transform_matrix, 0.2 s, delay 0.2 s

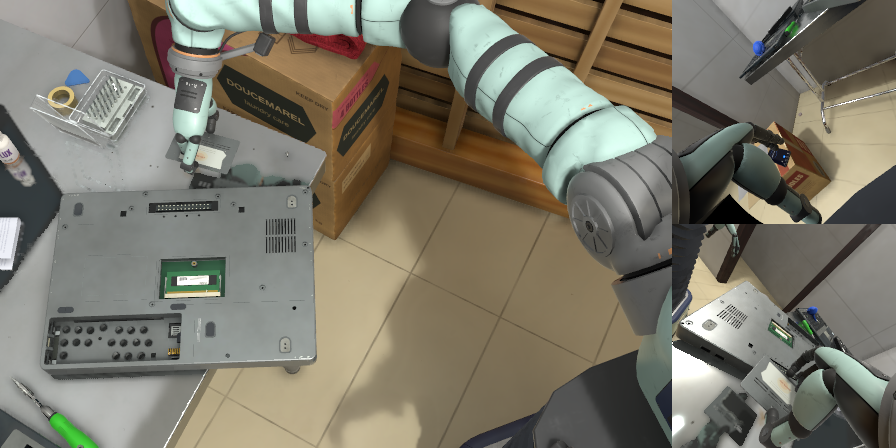R 436 -602 63, 1 3 -100, 59 81 3, 31, tips 13 10 92, 13 69 93, 6 38 53. L 279 -26 -26, 0 0 -100, -100 0 0, 81, tips 13 10 103, 18 -89 104, 3 -89 105. Camera 453 -37 949, -15 -41 -90, -94 34 0
right matrix: -0.806 0.592 0.015 0.436 0.593 0.805 0.026 -0.602 0.004 0.029 -1.000 0.063; gripper: 0.031; thumb: 0.013 0.010 0.092; index: 0.013 0.069 0.093; middle: 0.006 0.038 0.053
left matrix: 0.000 -1.000 -0.004 0.279 -1.000 0.000 0.003 -0.026 -0.003 0.004 -1.000 -0.026; gripper: 0.081; thumb: 0.013 0.010 0.103; index: 0.018 -0.089 0.104; middle: 0.003 -0.089 0.105

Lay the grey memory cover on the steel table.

right matrix: -0.711 0.703 0.015 0.421 0.703 0.711 0.011 -0.639 -0.003 0.018 -1.000 0.019; gripper: 0.015; thumb: 0.013 0.020 0.091; index: 0.014 0.060 0.091
left matrix: 0.000 -1.000 -0.005 0.279 -1.000 0.000 0.004 -0.026 -0.004 0.005 -1.000 -0.027
